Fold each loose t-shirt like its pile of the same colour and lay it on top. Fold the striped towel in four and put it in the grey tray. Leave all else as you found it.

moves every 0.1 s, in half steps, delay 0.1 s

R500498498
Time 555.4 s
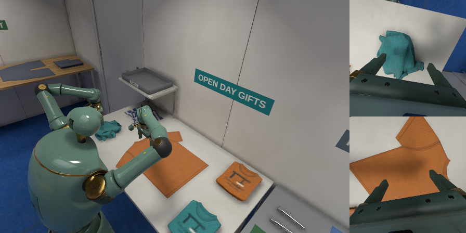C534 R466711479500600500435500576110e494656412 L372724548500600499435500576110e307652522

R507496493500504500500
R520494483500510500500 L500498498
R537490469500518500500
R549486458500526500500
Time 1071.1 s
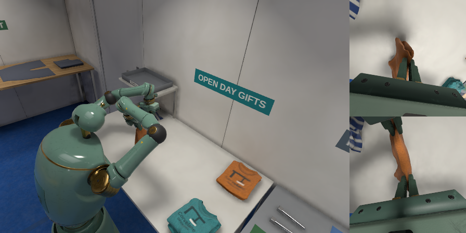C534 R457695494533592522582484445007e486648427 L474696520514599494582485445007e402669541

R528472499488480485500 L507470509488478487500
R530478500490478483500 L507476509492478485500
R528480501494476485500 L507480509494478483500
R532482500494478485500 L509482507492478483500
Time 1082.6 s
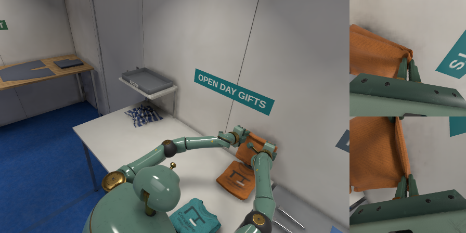C534 R639681454556519581513402514007e583677341 L618681476580518556513402513007e502684441

R511528511 L509528511502500498500
R504526503502502498500 L502526504
R500524502 L500524502
R500512500 L498514500
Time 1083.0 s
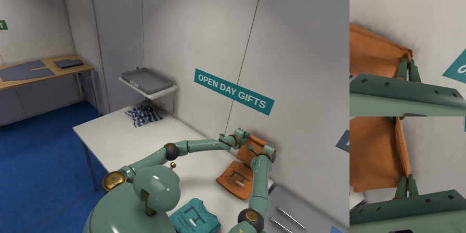C534 R642687456556518581512402513007e580683346 L620687478581517557512402512006e504687438

hold
hold
R500498498
hold
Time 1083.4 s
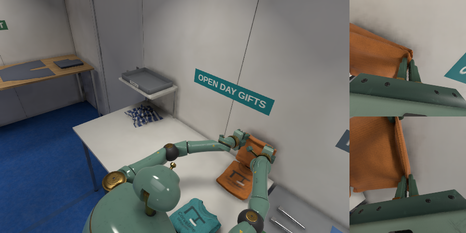C534 R642688456556517581512402513007e580684346 L620689478581517557512402512006e504688439

hold
hold
hold
hold
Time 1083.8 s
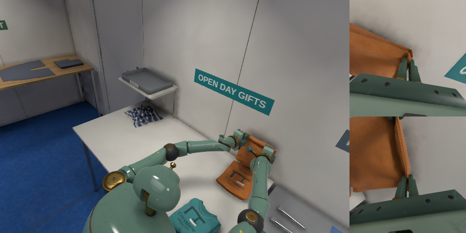C534 R642688456556517581512402513007e580684346 L620689478581517557512402512006e504688439

hold
hold
hold
hold
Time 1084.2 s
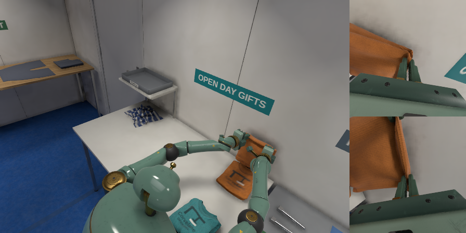C534 R642688456556517581512402513007e580684346 L620689478581517557512402512006e504688439

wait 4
R500508496500500500500 L498508498e498498502
R499520490 L497520494498500502500
R494532485498500502500 L493528489496500502500
R487536479497500504500 L484534482497500504500
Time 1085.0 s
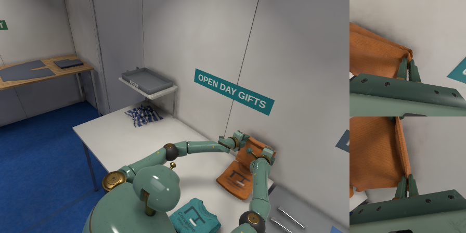C534 R641692455556518581513402513007e582685345 L620692477580518556513402513006e504688439

R477538475495500507500 L475538475495500505500
R470538467493500507500 L468540470493500505500
R467540464493500507500 L468540468493500507500
R467540464491500507500 L468540466493500509500
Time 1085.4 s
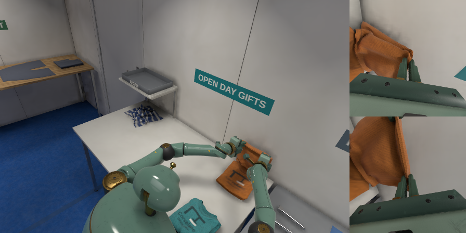C534 R636700450555524580517403517007e588687336 L614701472580524555517403518006e499693444

R468540466491500509500e520494463 L468540466491500509500
R468538466491500509500 L466538468489500509500
R468536468489500509500 L468538468489500509500e482508514
R472534469489500509500 L470534469491500509500
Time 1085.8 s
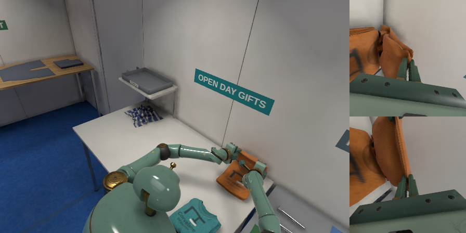C534 R629709443553533578523406523007e593687328 L607710465578533553523406524007e494697448

R477526475491500507500 L475526477493498509500
R481520480493500507500 L482520482495498507500
R491510489 L491510491
hold
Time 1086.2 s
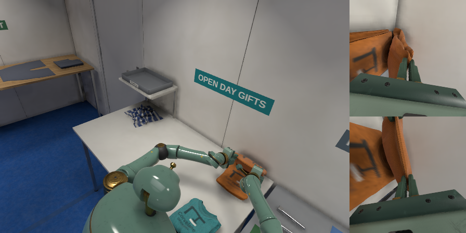C534 R625715438551540577528408529007e594686323 L603715460576539552528408528006e492699450

hold
L498498498
hold
R498500496 L498498498498500500500
R493504493498502500500 L493504495498500502500
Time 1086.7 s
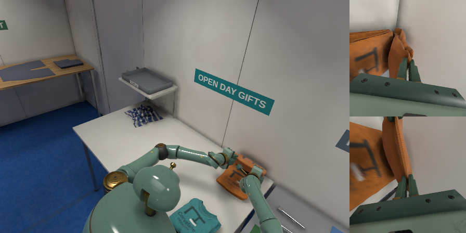C534 R625715438551540576528409529007e595686323 L603715460576540552528408529006e492699450

R489510489496502502500 L489510489497500504500
R484516484495500505500 L482518482495500505500
R479524478493500507500 L479522476493500507500
R474528473493500509500 L474526473491502509500
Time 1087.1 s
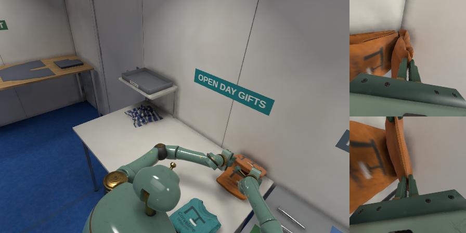C534 R622718435550543575531410531007e595686322 L600719457574544551531410532006e491700451

R472528471491502509500 L472528471491502509500
R470528471489502509500 L472530469491500509500
R470528471489500509500 L472530469489500509500
R470528469489500509500 L470528469489500509500
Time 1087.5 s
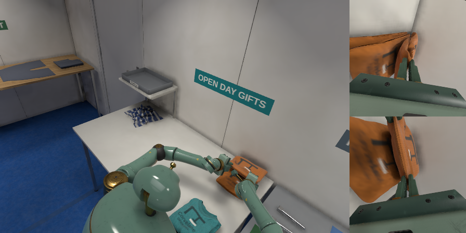C534 R616724429547552571537415537007e596686318 L594725451572552547537415537006e489702452

R470528467489500509500 L470528467489500511500
R468526468489500511500 L470526467489500511500e495498505
R468524468489500511500 L470522467489500511500
R470520469489500511500 L470520469489500511500
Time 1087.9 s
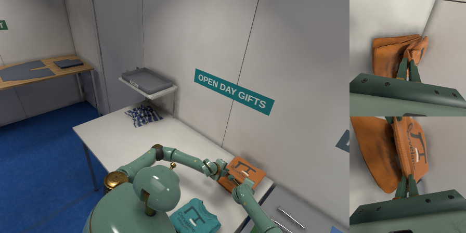C534 R610731423543560567543421543007e597686315 L588731444567561542543421544006e487704453

R472516471489500509500 L470516471491500509500
R475512477491500507500e499484494 L477512475493500509500
R482506482493500507500e499486494 L484508482493500507500
R491502489 L491502489
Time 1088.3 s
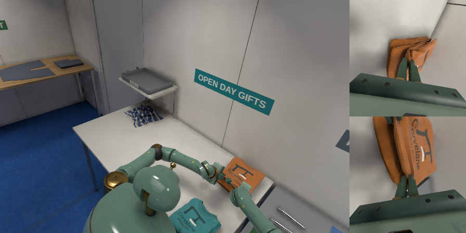C534 R604734417539567563548427548007e598684312 L583734439563568538549427548006e486704454

hold
hold
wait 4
L500498498
hold
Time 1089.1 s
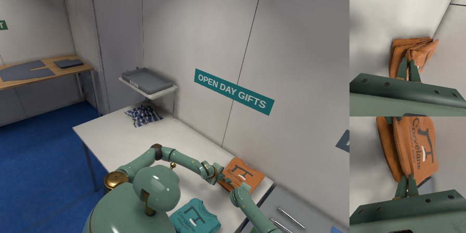C534 R604734416538568562549428549007e598683312 L582735438562569537549428550006e486704454

hold
hold
R496502497 L494502497
R491506495 L491506495
R489506495 L489506495
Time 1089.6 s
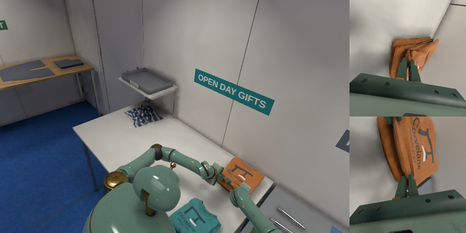C534 R603735416538568562549428549007e598683312 L581735438562569537549428550006e486704454

R489506495 L490506497
R489506495 L490506497
R491506495500498502500 L491506495502498500500
L494504497
